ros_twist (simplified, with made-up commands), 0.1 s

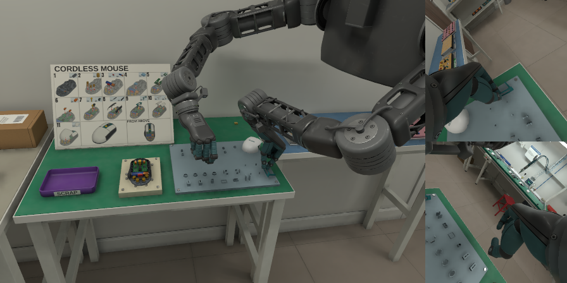R 519 -52 114, 3 6 -100, -14 99 5, 13, tips 17 27 106, 18 67 108, 6 43 74, -10 40 66. L 280 -66 28, 20 -4 -98, 95 -24 20, 0, tips 15 -41 125, 17 -54 126, 6 -44 70, -10 -41 62. Base. Camera 828 585 587, -41 -76 -50, -90 44 5

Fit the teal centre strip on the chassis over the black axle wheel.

right_twist: {linear: {x: 0.000, y: 0.000, z: 0.000}, angular: {x: 0.00, y: 0.00, z: 0.00}}
right_gripper: {position: 0.013}
right_thumb: {thumb_x: 0.000, thumb_y: 0.000, thumb_z: 0.000}
right_index: {index_x: 0.000, index_y: 0.000, index_z: 0.000}
right_middle: {middle_x: 0.000, middle_y: 0.000, middle_z: 0.000}
right_ring: {ring_x: 0.000, ring_y: 0.000, ring_z: 0.000}
left_twist: {linear: {x: -0.040, y: 0.004, z: 0.156}, angular: {x: 0.00, y: 0.00, z: 0.00}}
left_gripper: {position: 0.000}
left_thumb: {thumb_x: 0.000, thumb_y: 0.000, thumb_z: 0.000}
left_index: {index_x: 0.000, index_y: 0.000, index_z: 0.000}
left_middle: {middle_x: 0.000, middle_y: 0.000, middle_z: 0.000}
left_ring: {ring_x: 0.000, ring_y: 0.000, ring_z: 0.000}
cmd_vel: {linear: {x: 0.000, y: 0.000}, angular: {z: 0.00}}
